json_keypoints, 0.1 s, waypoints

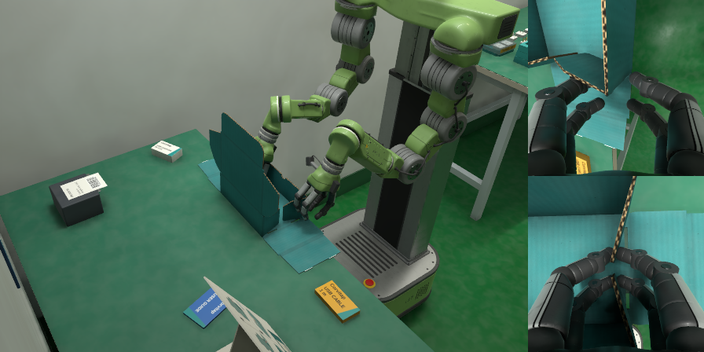R 580 -80 825, 50 -1 -86, -2 -100 1, 0, tips 19 -7 146, 18 7 147, -18 7 145, -18 -7 145. L 517 156 841, 36 -9 -93, -93 4 -37, 28, tips 18 22 147, 18 -22 146, -18 -22 147, -18 22 146. Base. Camera 1249 984 1830, -45 -65 -62, -83 56 1
{"right": {"points": [519.5, -78.7, 929.0, 580.2, -70.3, 825.4, 579.9, -90.3, 825.5], "thumb": [18.9, -7.3, 146.2], "index": [18.4, 6.6, 146.5], "middle": [-18.4, 6.9, 144.8], "ring": [-18.4, -6.7, 144.6]}, "left": {"points": [472.9, 166.7, 952.6, 494.4, 157.3, 832.5, 538.9, 155.5, 850.2], "thumb": [18.4, 22.2, 146.6], "index": [18.4, -21.7, 146.4], "middle": [-18.4, -21.8, 146.8], "ring": [-18.4, 21.9, 146.5]}, "base": [0.0, 0.0, 0.000]}

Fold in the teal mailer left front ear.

{"right": {"points": [521.0, -77.8, 907.4, 580.8, -68.5, 803.3, 580.5, -88.5, 803.3], "thumb": [18.8, 5.8, 140.0], "index": [18.4, -12.9, 136.6], "middle": [-18.4, -14.5, 136.1], "ring": [-18.4, 11.4, 136.7]}, "left": {"points": [475.3, 135.4, 961.5, 492.5, 130.2, 840.4, 537.5, 120.3, 857.1], "thumb": [18.4, 21.7, 146.9], "index": [18.4, -22.5, 146.7], "ring": [-18.4, 21.7, 147.0]}, "base": [0.1, 0.1, 0.000]}
